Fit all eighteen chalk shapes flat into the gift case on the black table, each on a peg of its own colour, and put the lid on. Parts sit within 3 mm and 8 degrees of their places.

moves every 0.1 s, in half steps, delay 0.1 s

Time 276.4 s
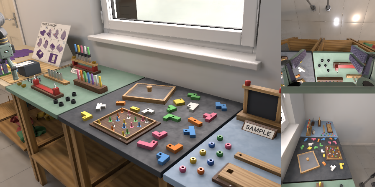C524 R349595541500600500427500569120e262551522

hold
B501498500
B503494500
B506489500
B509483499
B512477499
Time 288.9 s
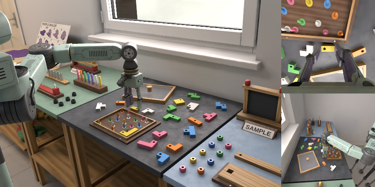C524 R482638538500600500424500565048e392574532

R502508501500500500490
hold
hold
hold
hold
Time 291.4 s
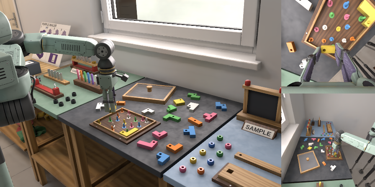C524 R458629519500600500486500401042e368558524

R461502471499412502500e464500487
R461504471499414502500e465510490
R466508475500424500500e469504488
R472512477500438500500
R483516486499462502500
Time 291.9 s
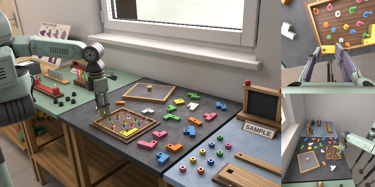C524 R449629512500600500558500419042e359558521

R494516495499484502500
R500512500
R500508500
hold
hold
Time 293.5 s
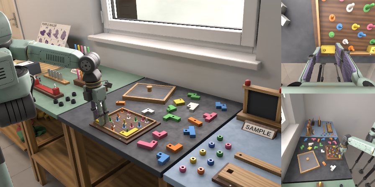C524 R446638510502600502571500430042e357559520

hold
R500500500500500500510
R500500500500500500506
hold
hold
R501492506
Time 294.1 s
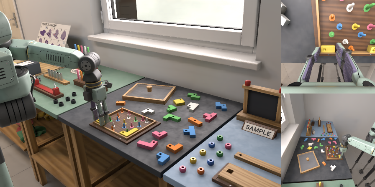C524 R446638510502600502571500430049e357559520

R499474514500496500500
R496466540500482500500
R495474573500462500500
R494486600499446502505
R493496610496438502500
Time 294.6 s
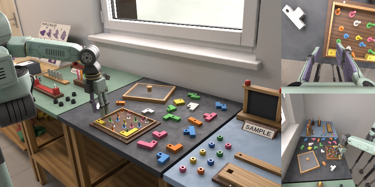C524 R445632523501600502586500448049e355557518

R494500613497436500500
R493502610499438502500
R495506596499448502500
R498512570500462500500
R497518542500476500500
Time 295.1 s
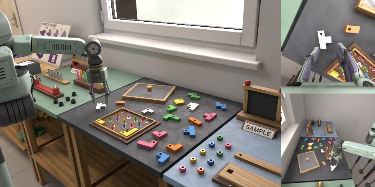C524 R443633547500600499600500492053e358557520

R499516517
R502514504
R501510498
R500506500
hold
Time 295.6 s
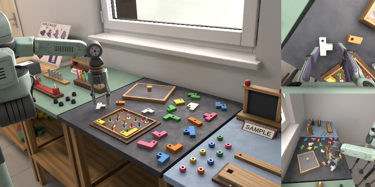C524 R443636551500600499600500499054e359559521

hold
hold
R494506501
R487512503
R490518502
R496518502
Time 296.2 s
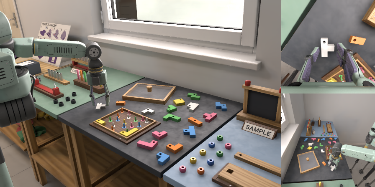C524 R441638551500600500600500499053e358560521

R502512501
R500506500503500500485
hold
R500500500500500500500
hold
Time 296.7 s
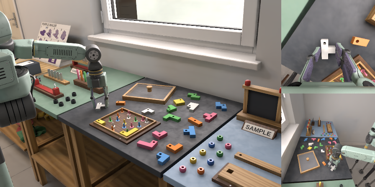C524 R441640551500600501600500499043e358561521

hold
hold
R500498500500500500495
R500482500500502500500
R500464497500510500500
R502450488500536500500
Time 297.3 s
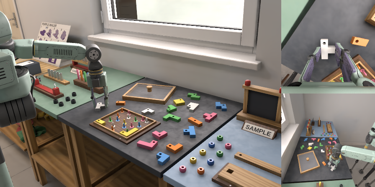C524 R441639551500600500600500499042e358561521

R506452477500566500500
R511464460500582500500
R514480447500586500500
R516492439500586500500
R516498436500588500500
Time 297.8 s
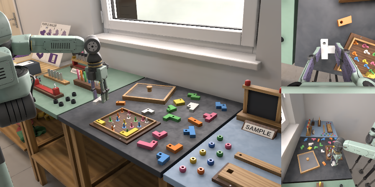C524 R444629544500600500585500447042e357558520

R517500437499586502500e507522511
R516500439499584502500
R516500439500584500500
R517500437498586499500
R517500437499586502500
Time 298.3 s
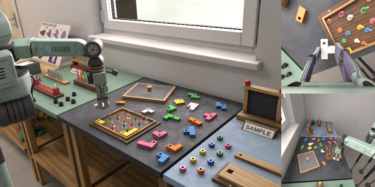C524 R448629528500600501524501403042e358563522

R517502437499584502500
R517502437500586500500
R516504439498584499500
R514508447498572499500
R510514459500554500500
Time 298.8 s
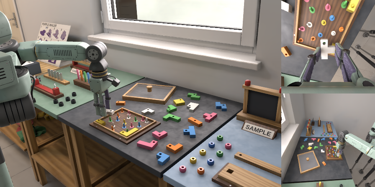C524 R453629512500600501450501413042e363566525

R505516478500530500500
R502516491
R500510500
R500508500
hold
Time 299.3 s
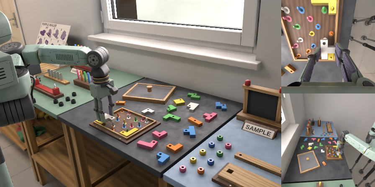C524 R454632506500600500430501429042e366569527

hold
hold
R500502500499500502500
R500506500
R500512500
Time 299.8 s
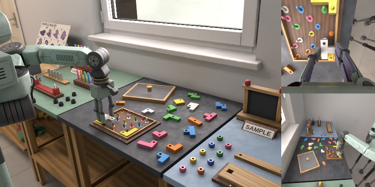C524 R454633506500600500430500429042e366570527

R500516500
R501518498
R500518500
R500512500
R500506500
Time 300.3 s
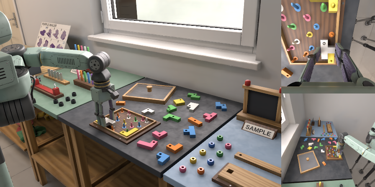C524 R454637506500600500430500429042e367571527

hold
hold
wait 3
R500500500500500500510
R500500500500500500506
hold
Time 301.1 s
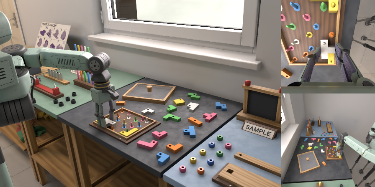C524 R454638506500600500430500429048e367572527

hold
R502492504
R502476510500498500500
R506466531500492500500
R513470564500480500500
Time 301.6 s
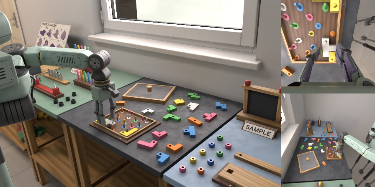C524 R455634509500600500431500427048e366570527

R519482595500470500483
R521494607500464500500
R525498613500462500500
R525500613503462500500
R523500611503464500500
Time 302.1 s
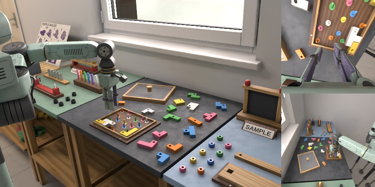C524 R459631532500600499453499412031e369569528

R523502611503464500500
R520506599501468498500
R517514575501476498500
R509518549503484500500
R505518522
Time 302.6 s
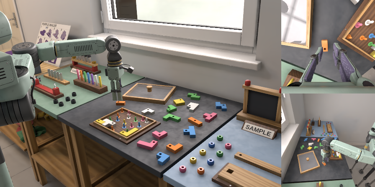C524 R464633556500600499478499402031e377571530

R502514507
R501510498
R501506498
R500504500
hold
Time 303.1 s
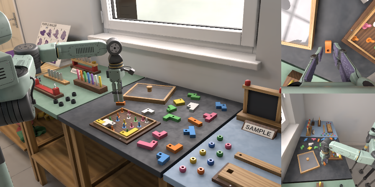C524 R464636558500600500480500402031e378572531

hold
hold
R500506500
R500514500
R501518498
R501518498
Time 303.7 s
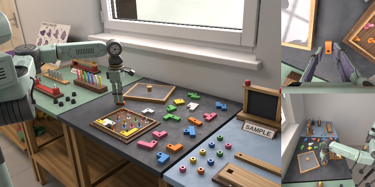C524 R464638558500600500480500402031e378573531

R500512500
R500506500500500500485
hold
hold
hold
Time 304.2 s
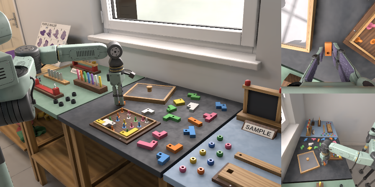C524 R464640558500600500480500402022e378574531

hold
hold
R499496502500500500494
R498478499500502500500
R499458494500510500500
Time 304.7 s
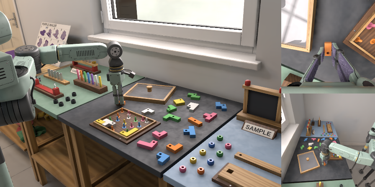C524 R464639558500600500480500402021e378574531

R506446467500530500500
R513450439500550500500
R518468411500562500500
R521490401499562502500
R517508416499550502500e512512504
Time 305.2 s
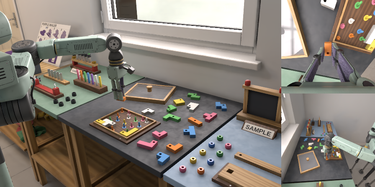C524 R467629544500600501446501416021e377569530

R512514440497534500500
R505516471498518499500
R502516491
R500514500
R500508500
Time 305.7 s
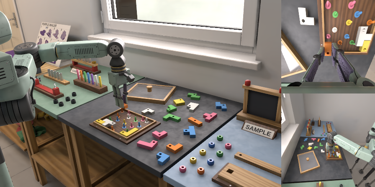C524 R469632534500600500429500429021e379571531

R500504500
hold
hold
hold
R500502500
R500506500499498502500
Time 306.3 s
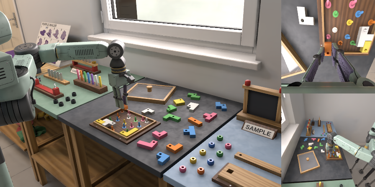C524 R469633534500600500430500429021e379572531

R500512500
R502516501
R500518500
R500518500
R500512500
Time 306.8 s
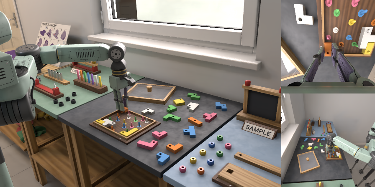C524 R469637534500600500430500428021e379573531

R500506500
R500502500
hold
hold
R500500500500500500510
R500500500500500500506
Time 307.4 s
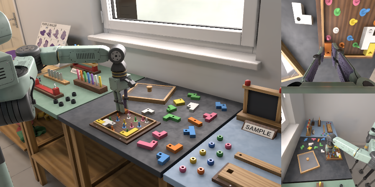C524 R469638534500600500430500428021e379574531

hold
hold
R504490498
R508474496
R528466487500502500500
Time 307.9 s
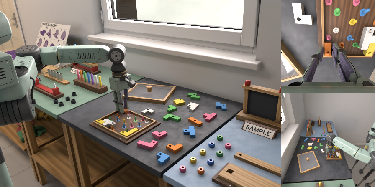C524 R470637534500600500430500428027e380574531

R558472472500506500500
R585484461500508500504
R598492455500508500500
R600498455500508500500
R600500455501508498500
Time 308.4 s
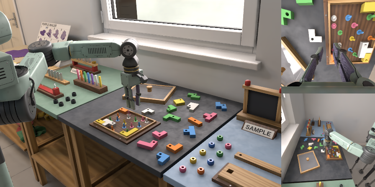C524 R485631527499600500427499432031e396571532

R599500454501508498500
R598500455501508498500
R602500454498508499500
R600500455500508497500
R600500455501508498500
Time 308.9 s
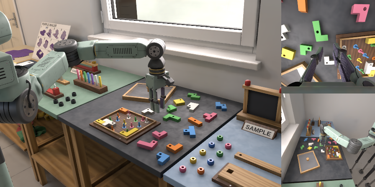C524 R511631515499600500422499437031e422571528

R598500455501508498500
R599502454501508498500
R594504457501506498500
R580508464500506497500
R559512475500504497500
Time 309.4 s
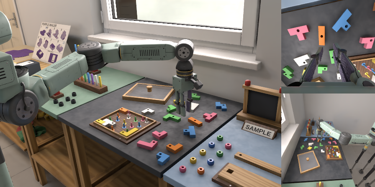C524 R537632504499600500418499443031e448573516

R534516486501504498500
R514516496
R504516501
R502510501
R500506500
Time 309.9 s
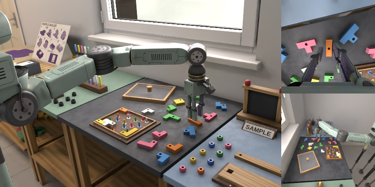C524 R545635501500600500417500445031e456575510

hold
hold
hold
R494506501
R490512502
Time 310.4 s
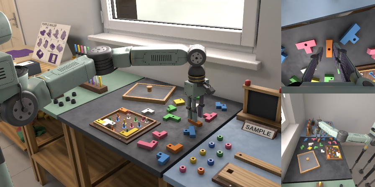C524 R545636501500600500417500445031e456576510

R490518502
R496518502
R500512500
R502506501
R500502500
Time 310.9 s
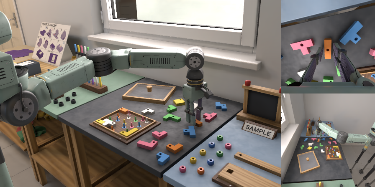C524 R544640501500600500417500445031e454577512

R500502500500500500485
hold
hold
hold
hold
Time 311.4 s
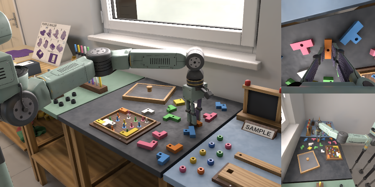C524 R544640501500600500417500445021e454577512

hold
R500488500500500500494
R500468500
R483450499500498500500
R453444498500494500500
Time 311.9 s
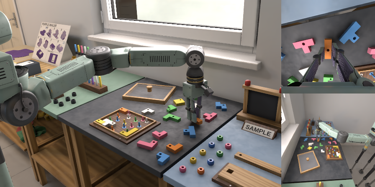C524 R543634501500600500417500444021e453575512

R420454497500492500500
R399476498499492502500
R387494496499492502500
R383502495499492502500
R383500495499492502500
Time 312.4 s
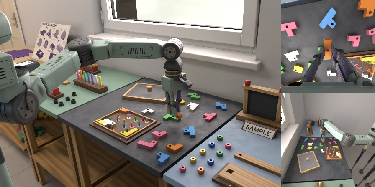C524 R521628500501600501421501439021e436569522

R380500496497492503500e399500536
R380500496497492503500
R381502494499492502500
R380502496499492502500
R380500496499492502500
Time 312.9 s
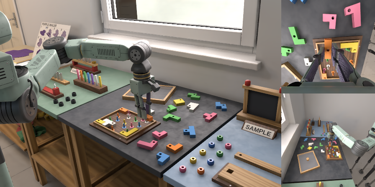C524 R491628498501600501425501434021e409568531

R383500495497492503500
R386502495499492502500
R403508496499494502500
R428512496499496502500
R456516498
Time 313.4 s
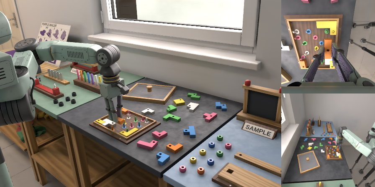C524 R464629497501600500429501429021e381568530

R480516499
R496514499
R500510500
R500506500
R500502500500498500500
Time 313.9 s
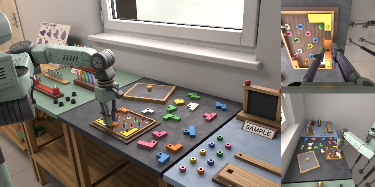C524 R460633496500600500429500429021e376569530

hold
hold
R502504501
R502508501
R500512500
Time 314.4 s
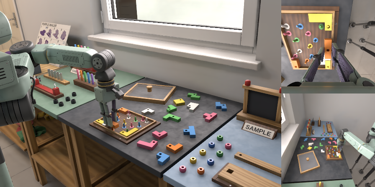C524 R460634497500600500430500428021e376570530

R500516500
R500518500
R500518500
R500512500
R500506500
